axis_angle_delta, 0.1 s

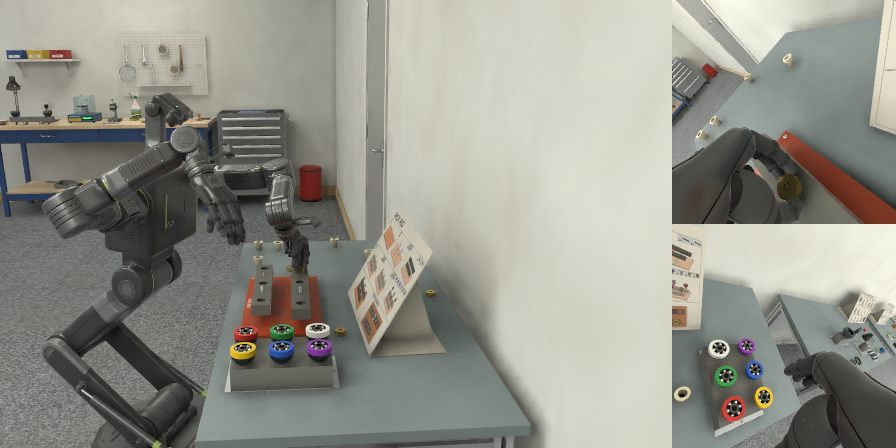R 474 -431 322, 0 0 -100, 88 -47 0, 96, tips 15 -12 123, 21 106 124, 4 106 125, -13 107 122, -28 104 102. L 493 11 94, 0 0 -100, -2 -100 0, 24, tips 15 -27 125, 25 -65 126, 7 -66 127, -10 -40 66, -21 -39 59. Base. Camera 1093 -1653 706, -27 93 -26, 96 28 -1

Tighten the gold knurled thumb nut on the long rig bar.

right position: 0.0 0.0 0.0; rotation: -0.95 0.00 0.30 0.1
left position: -0.1 -0.1 0.0; rotation: 0.02 0.03 1.00 2.0; gripper: 1.0; thumb: 0.1 -0.9 -0.3; index: -0.2 0.2 -0.2; middle: -0.1 0.4 -0.4; ring: 0.0 0.0 -0.1; little: 0.0 0.0 -0.1
base: 0.0 0.0 0.0
